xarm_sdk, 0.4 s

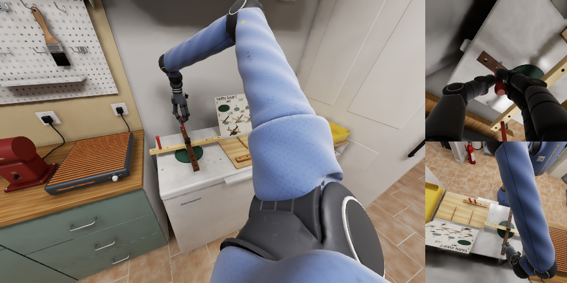R 835 -576 156, -6 4 -100, -99 -11 6, 1, tips 0 -12 176, 15 9 177, -15 13 178. Base. Head -49 35. Camera 115 -73 589, 54 -61 -58, -75 -66 0
arm.set_servo_cartesian([834.7, -575.9, 155.8, 176.8, 2.6, -84.1])
arm.set_gripper_position(3)
arm.move_thumb(0.0, -12.0, 175.7)
arm.move_index(15.2, 8.7, 177.2)
arm.move_middle(-15.2, 13.4, 178.1)
base.move(0.0, 0.0, 0.0)
head.move(-48.6, 35.1)

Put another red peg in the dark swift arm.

arm.set_servo_cartesian([834.9, -576.2, 141.9, 176.9, 2.6, -84.1])
arm.set_gripper_position(0)
arm.move_thumb(0.0, -4.8, 172.9)
arm.move_index(15.2, 4.5, 175.6)
arm.move_middle(-15.2, 6.3, 175.0)
base.move(-0.1, -0.1, 0.0)
